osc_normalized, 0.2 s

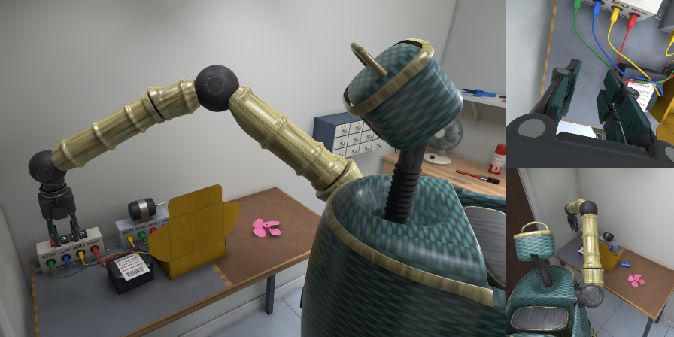R 906 3 221, 9 -7 -99, -61 -79 0, 34. Base. Camera 142 582 820, 29 -86 -42, -94 -33 3

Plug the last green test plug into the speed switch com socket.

done
